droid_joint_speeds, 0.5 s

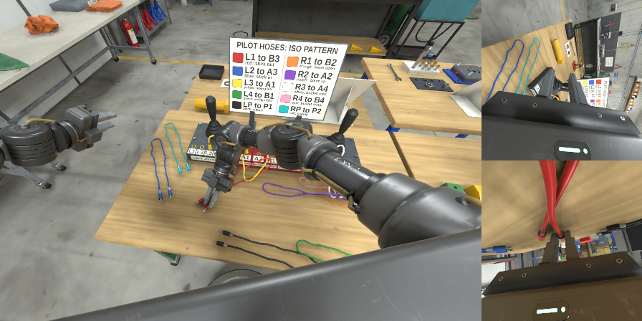R joints 67 -5 -102 42 -68 40 -3, 441 52 22, -56 49 -67, -65 -76 -1, 13. L joints 89 65 -102 116 -15 -28 -19, 635 302 304, 83 -35 -44, 20 -56 81, 27. Torso joints 804. Base. Head -10 53. Camera 123 -13 692, 59 -11 -80, -18 -98 0

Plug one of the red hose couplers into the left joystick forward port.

[0.29, 0.28, 0.32, 0.80, -0.01, -0.30, 0.30, 1.00, 0.00, 0.00, 0.00, 0.00, 0.00, 0.00, 0.00, 0.75, 0.000, 0.000, 0.000, 0.000, 0.00, 0.00]
